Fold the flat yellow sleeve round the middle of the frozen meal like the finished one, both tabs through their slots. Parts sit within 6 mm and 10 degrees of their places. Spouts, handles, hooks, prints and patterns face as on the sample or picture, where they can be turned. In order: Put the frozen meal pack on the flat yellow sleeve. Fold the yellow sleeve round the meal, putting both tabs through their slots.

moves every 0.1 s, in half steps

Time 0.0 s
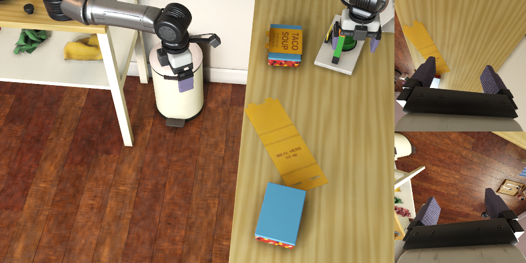C554 R480764492502600499537499407094e406724527 L601770523500600500599500487094e635737596

R500500500500500500460 L500500500500500500460
R496506495495500497460 L495500494494504499460
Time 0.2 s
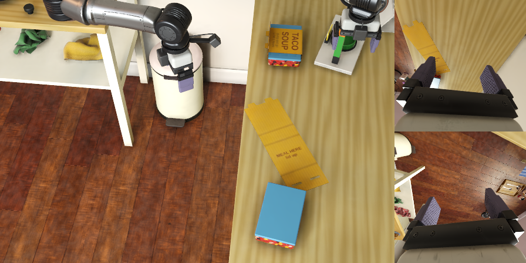C554 R480764492502600499537499407094e406724527 L601770523500600500599500487094e635737596

R492518486487500490460 L488502484483510498460
R484530477480500485500 L481502476473514496500
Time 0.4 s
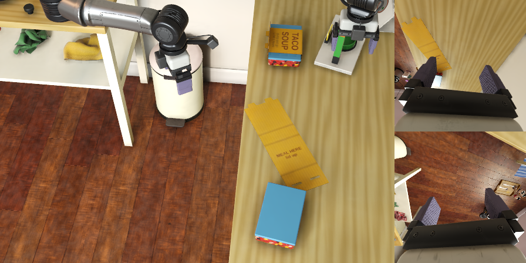C554 R479766490506600494537492408091e403725527 L600770521501600493599498483086e635737596

R482536471475500479500 L478502472468516495460
R481540466473500476460 L475502469468518495460
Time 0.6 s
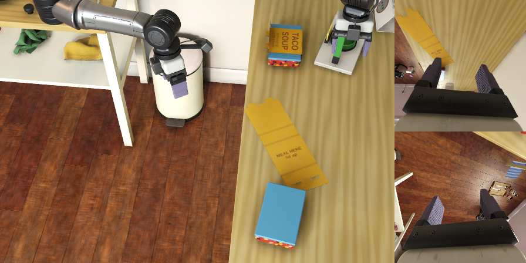C554 R477770487514598485536481409073e399728529 L597771518502598481597494478068e635738597

R481538466475498474460 L474502467466520496460
R481538469475496474460 L474500467466520496460
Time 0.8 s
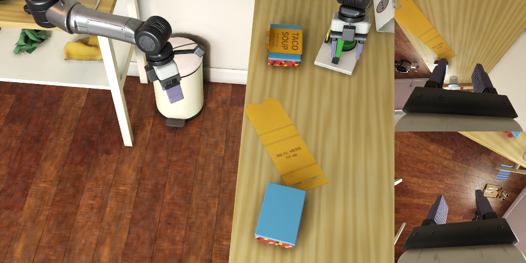C554 R475774484522594476535469411055e393733531 L595771515502595469595489472050e635739598

R481536469475496471460 L475500469466520496460
R481536469476496470460 L475500469466520496460
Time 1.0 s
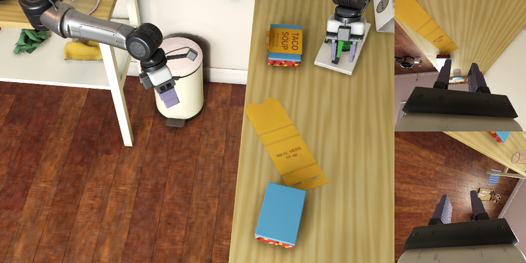C554 R473778480532589468532458415037e388738533 L592771511500591458593484467032e635740599

R481536469478496469460 L474500467466520496463
R482536471478496469500 L472498468466522496500
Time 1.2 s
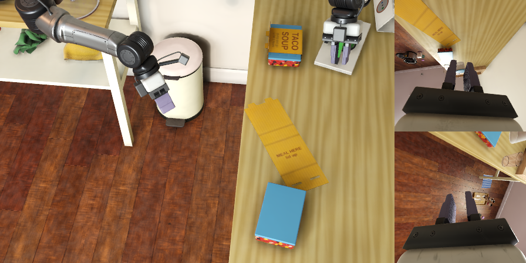C554 R472782477542582462528448419019e383743536 L589771508498585448590479462014e635742599

R483534472481496469500 L472498468468522498500
R483532472482496468500 L472500471469522496500e501504507
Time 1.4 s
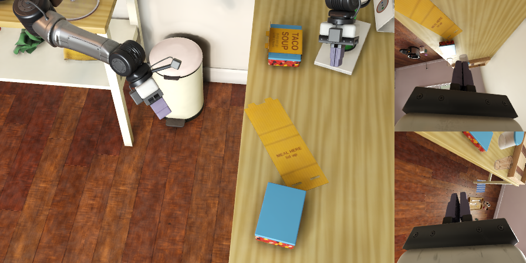C554 R470785475551575458524440423001e380749540 L586771505494579439587473458000e635743600

R483532472484496467500 L472500468469522496500e501496502
R482530471485498466500 L472498468469522496500
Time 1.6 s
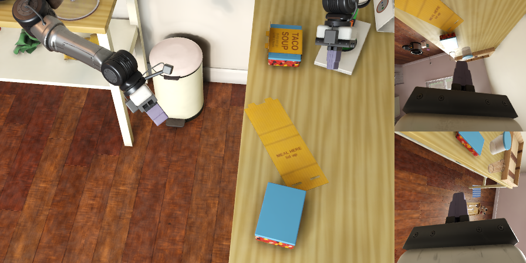C554 R468788472560565454517434427000e377754543 L583771502490572431583467454000e635742600

R483528472487500464500 L472496471469522496500
R482528474490502465500 L472496471468524495500
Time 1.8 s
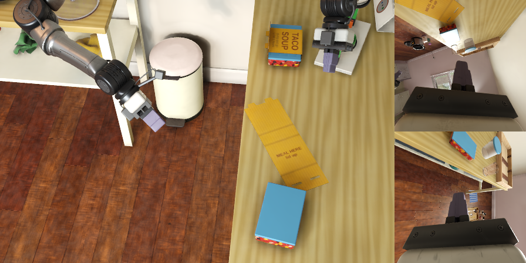C554 R466791469568555452508429430000e375759546 L580770499486564424578461452000e635742600

R483526475494504464500 L472496471468524495500
R483524475497508464500 L473496473471526495500
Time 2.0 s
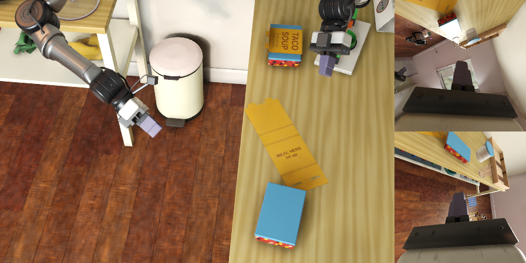C554 R465794466574545450498427431000e375764549 L577770496480555419573454450000e635742599

R484520474503510465500 L472496474471526495500
R485518478505512465500 L473498476471526492500
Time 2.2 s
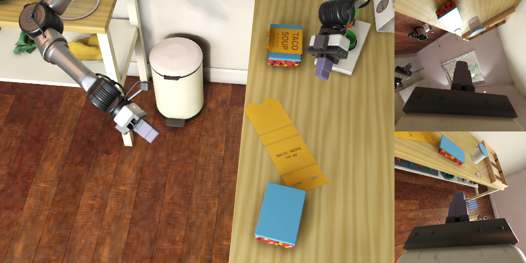C554 R463796464577537447486429431000e376769551 L574770493473547416567447448000e635742598

R488516482508514468500 L471496477471526492500
R489516483512516470500 L471496477473526491500
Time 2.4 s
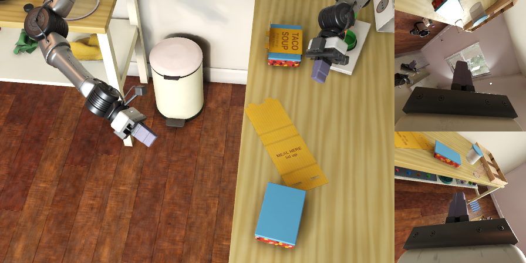C554 R462797462578530444475434430000e378775553 L571769491466540415561440448000e635741596

R489510483515516470500 L473496478474526490500
R490508485516518472500 L475498479474526487500
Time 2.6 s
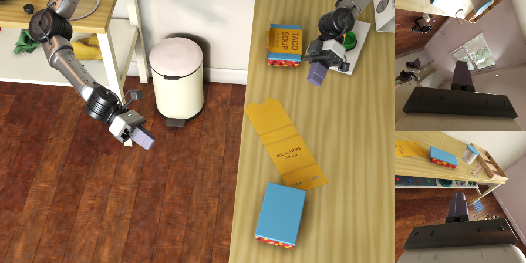C554 R460798460577525441464441428000e380779555 L569769488460533415553433449000e635740594

R492506486517520474500 L475498481476526486500
R492504486517520474500 L475498484476524483500
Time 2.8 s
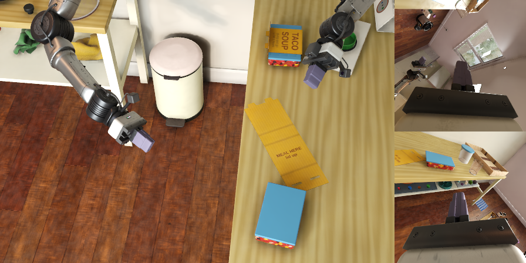C554 R460799459575521437453449427000e380780556 L566769486454528416545426450000e634740591

R492502486519520475500 L475498484475524481500
R494502489520520477500 L476500486475524481500
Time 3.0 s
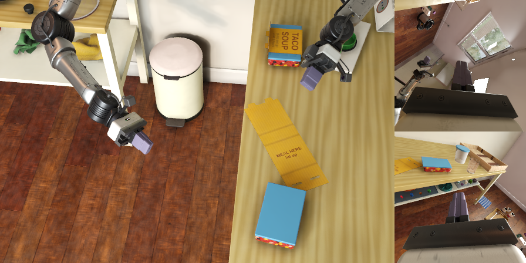C554 R459799458572519433444459428000e381781556 L564769485448524418535419454000e634740589

R494500489520520477500 L479502486477524480500
R494500489521520478500 L480502488478522479500
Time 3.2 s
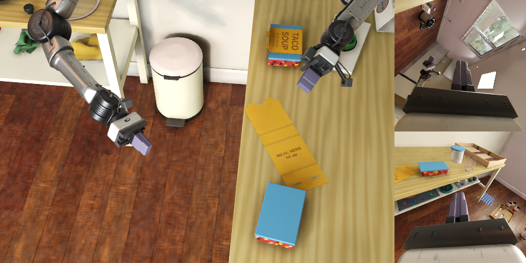C554 R458799457569518430436469430000e379778554 L561769484443521420526413458000e633742587

R494502489521520478500e482422461 L480502488479522476500
R490500487522522480500e490424462 L478502489479522476500
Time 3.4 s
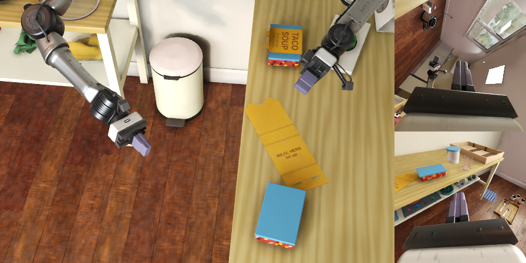C554 R458799455565518426429480433000e377769550 L559769482439520423515408464000e633742584

R490506490524522481500e498436468 L480504491479522473500
R491504489523524484500 L480506491480520475500
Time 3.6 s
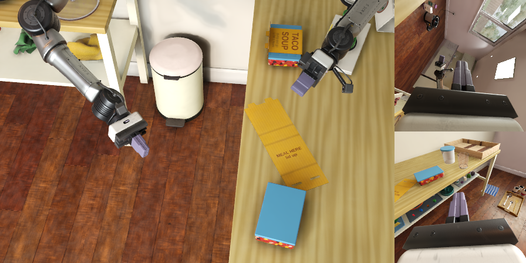C554 R457800455560520423423490437000e377763547 L557769481435520427504405470000e632741582

R490504487523524484500 L478506489479518473500
R490504487524524486500 L476510489479518473500
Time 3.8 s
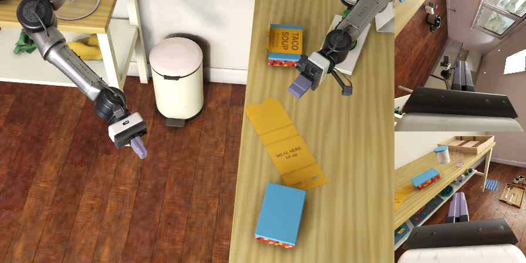C554 R455800453554524419417499444000e378757544 L555770480432521429493403478000e631741579

R490508490525524490500 L474512490479520473500
R491508489525526493500 L472512487479520473500
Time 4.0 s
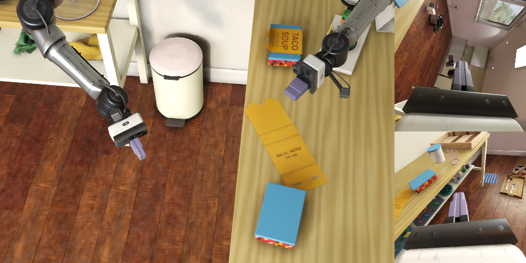C554 R455801452548529417413507452000e379752542 L552771479429522433483402486000e631741576

R489508486526526494500 L470514485480520472500
R488510489526526494500 L468516482480518472500
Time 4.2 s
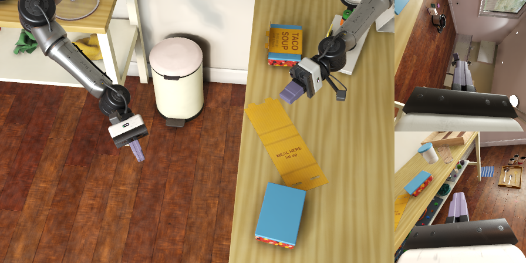C554 R453802451541536416409513461000e381747539 L549773477427524436472404495000e629741572

R488510492528526496500 L464520480482518474500
R489512493527526499500 L459522477483518472500
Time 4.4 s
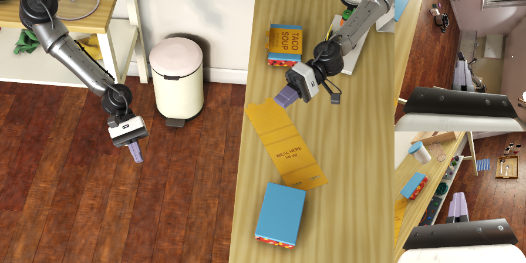C554 R452803450534543417406518471000e384742536 L545775475425527439463407504000e628742568

R490510490527528499500 L455524472484518470500
R490510490526528500500 L450528469484518470500
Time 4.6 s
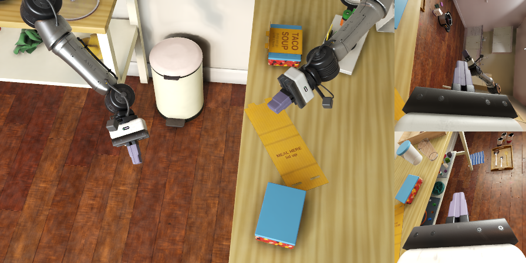C554 R451804449526551418404520482000e387737534 L540778472425532442454412512000e625741562

R489510493526528500500 L444534465486518470500
R489510496524526499500 L436538458490516467500
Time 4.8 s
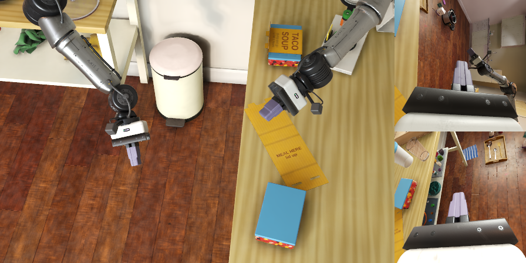C554 R450805448518558421402521493000e391733532 L534781469425537446446418519000e621740555

R489508496522522498500e524484489 L433538451491516466500
R493506495516516500500e515496496 L428542448491516466500
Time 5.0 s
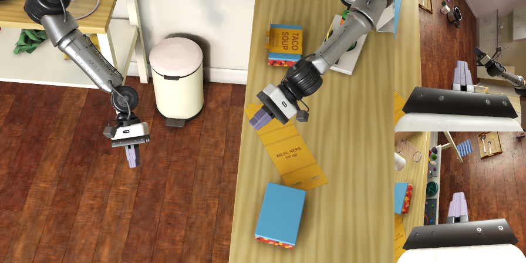C554 R449806448512563424402522502000e394731530 L527785463427544448438426525000e615736545

Re504502499 L424548446493514465500
L421546442494512464500
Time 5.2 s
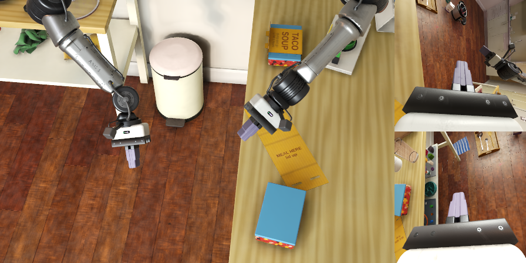C554 R449806448511565425402521504000e395731530 L519790458430552451430435531000e606731535

R498504501 L422550437496512462500
L422542437493512462500
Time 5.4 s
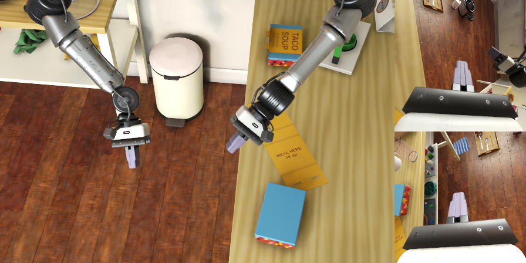C554 R449806448511565425402521504000e395731530 L511795451435560453424445535000e593726525

L420548438493510462500
L423546438494510464500
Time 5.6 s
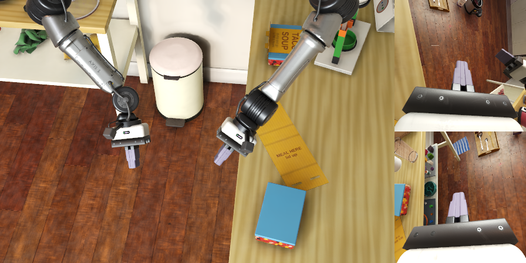C554 R449806448511565425402521504000e395731530 L502800445442567453419457540000e579723518

L427544443495510465500
L440538453498508471500
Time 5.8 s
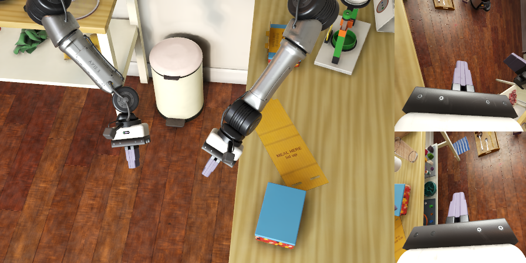C554 R449806448511565425402521504000e395731530 L495804439448572454416467543000e566724513

L455526466498506478500
L477518480498504488500
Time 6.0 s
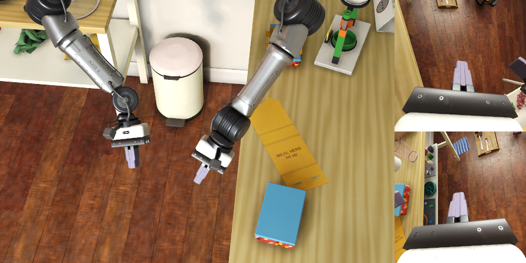C554 R448806448511565425402521504000e395731530 L491806436452575455415473545000e557727511

hold
L500504500
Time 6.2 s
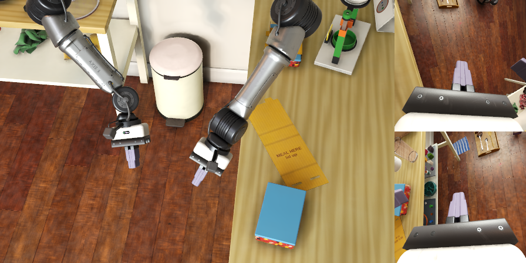C554 R449806448511565425402521504000e395731530 L491807435453576455415474546000e555728511

hold
hold
R500500500 B500503500
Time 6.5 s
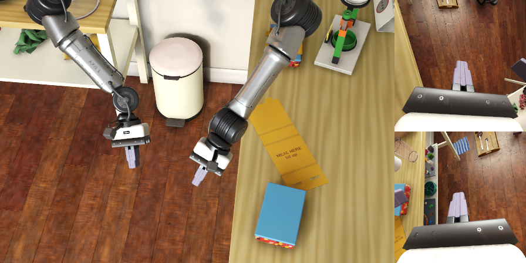C554 R449806448511565425402521504000e395731530 L491806435452575455415474546000e555728511

B500511500
B500523500
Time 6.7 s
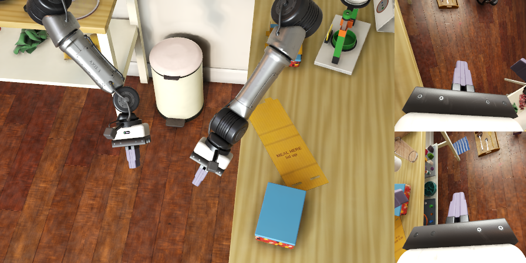C554 R449806448511565425402521504000e396731530 L491807435452575455415474546000e557728511

B500536500
B500546500
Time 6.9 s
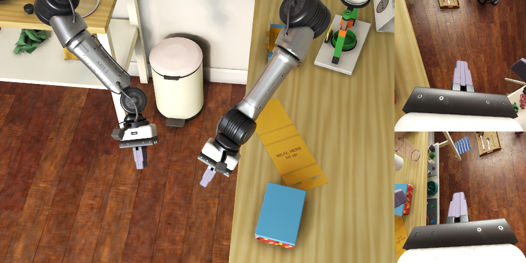C554 R456806447511565425402521504000e403731529 L498807434452575455415474546000e563728510

B499555500
B499562500
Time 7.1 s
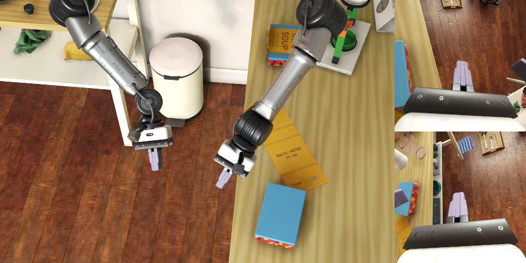C554 R467806445511565425402521504000e413731528 L509806433452575455415474546000e574728509

B500567500
B500569500
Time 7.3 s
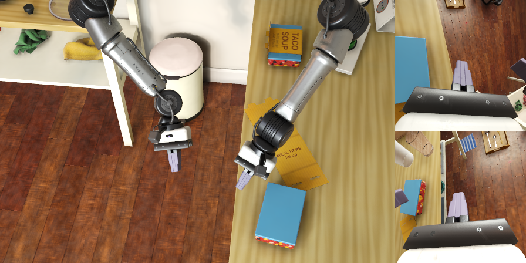C554 R481806444511565425402521504000e427731526 L523807432453576455415474546000e588728507

B500570500
B500568500
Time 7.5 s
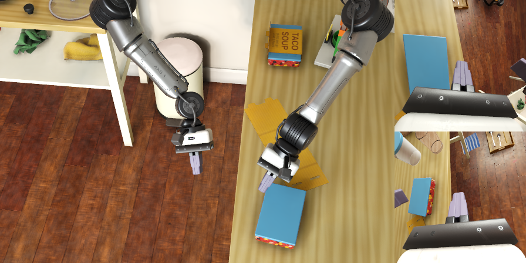C554 R496806442511565425402521504000e441731524 L537806430452575455415474546000e602728505

B500564501
B499558501
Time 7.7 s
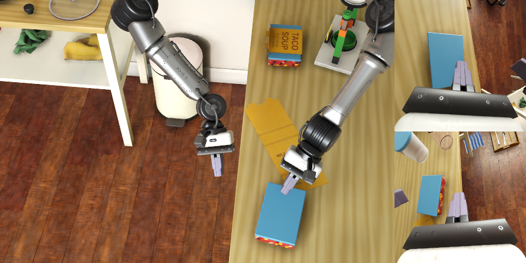C554 R510806440511565425402522504000e455731523 L552806428453576455415474546000e616728503

B499551500
B500541500
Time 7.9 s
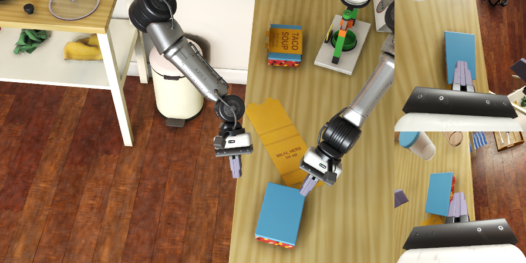C554 R521806439511565425402522504000e466731521 L563806427453576455415474546000e627728502

B501531500
B500519500
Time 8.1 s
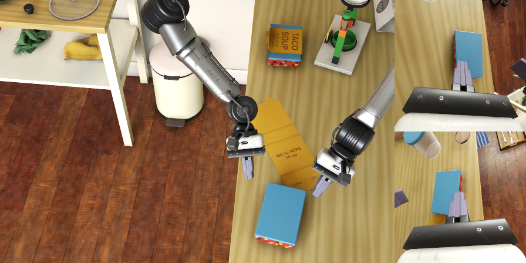C554 R528806438511565425402522504000e473731520 L570806426453576455415474546000e634728501

hold
hold
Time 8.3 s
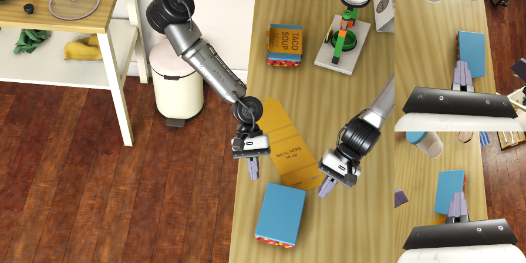C554 R530806438511565425402522504000e475731520 L572806426453576455415474546000e636728501

hold
hold
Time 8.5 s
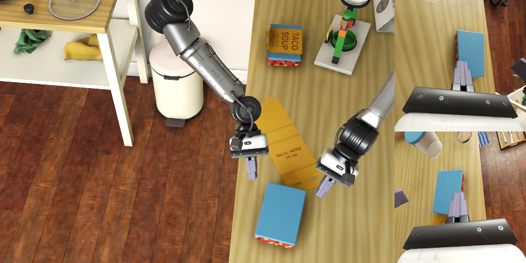C554 R528806438511565425402521504000e475731520 L570807426452575455415474546000e636728501

hold
hold
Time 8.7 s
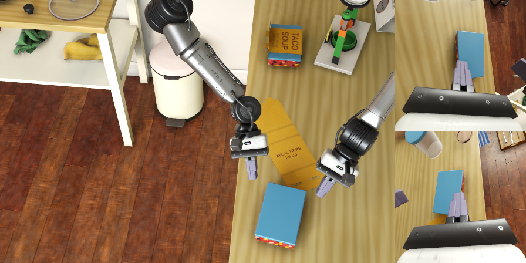C554 R529806438511565425402521504000e475731520 L571806426453575455415474546000e636728501

hold
R499502498 L499502498
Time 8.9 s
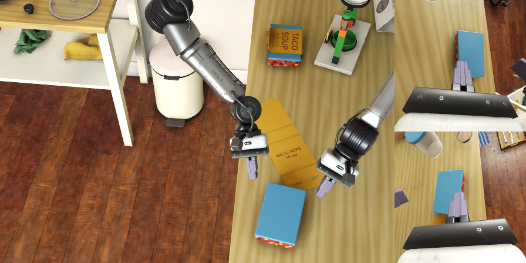C554 R529806438511565425402521504000e475731520 L571806426453575455415474546000e636728501

R500516497 L500516497
R501534492 L499534493
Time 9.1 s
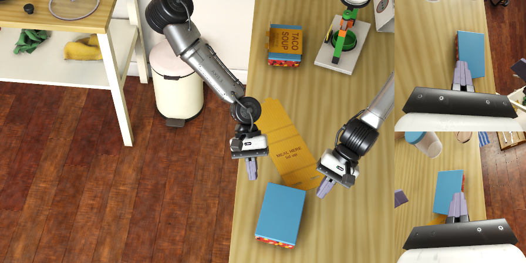C554 R529807438511565425402521504000e475732520 L571807425453575455415474546000e635729501

R503552488 L495552491
R502562483 L492562486
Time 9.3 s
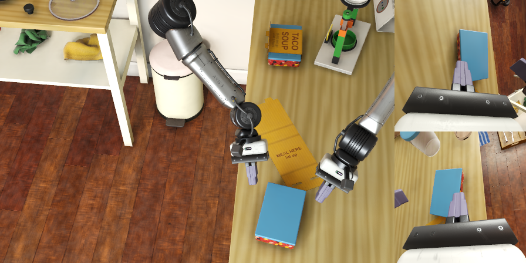C554 R529812436511565425402521504000e477736520 L571812424453576455415474546000e634735501

R502566480 L488566484
R504566479 L486566483
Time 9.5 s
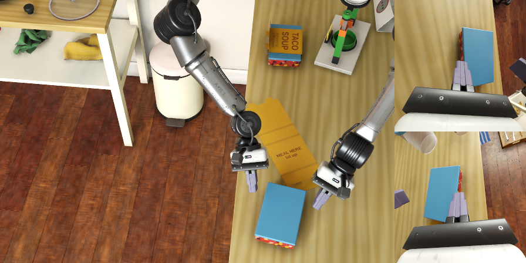C554 R529819434511565425402521504000e480742519 L569819423452576455415474546000e631743502

R505560481 L485560484
R504552482 L484552487
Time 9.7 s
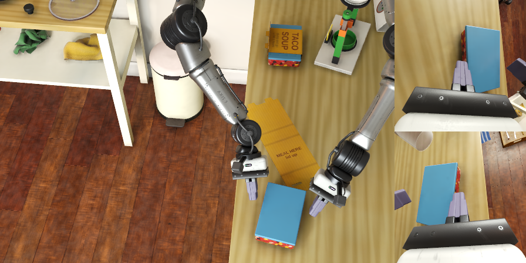C554 R530826432511565425402522504000e484748519 L568826421452576455415474546000e627752503

R506542482 L484542490
R510532484 L483532491
